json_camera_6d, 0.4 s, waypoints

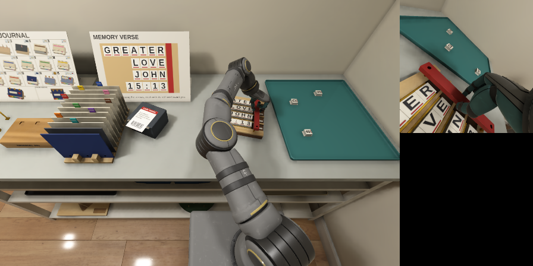R 242 -98 791, 0 60 80, 97 19 -14, 6, tips 13 27 104, 14 53 105, 5 37 53. Base. Head 0 53. Camera 633, 0 -61 -80
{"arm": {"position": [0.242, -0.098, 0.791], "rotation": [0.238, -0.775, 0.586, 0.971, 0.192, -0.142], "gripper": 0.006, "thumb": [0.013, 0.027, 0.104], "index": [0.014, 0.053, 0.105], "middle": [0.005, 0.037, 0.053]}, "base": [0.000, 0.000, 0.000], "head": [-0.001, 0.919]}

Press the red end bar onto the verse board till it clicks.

{"arm": {"position": [0.240, -0.092, 0.797], "rotation": [0.264, -0.771, 0.580, 0.965, 0.206, -0.165], "gripper": 0.000, "thumb": [0.017, 0.054, 0.092], "index": [0.018, 0.026, 0.092], "middle": [0.005, 0.038, 0.052]}, "base": [0.000, 0.000, 0.000], "head": [-0.001, 0.919]}
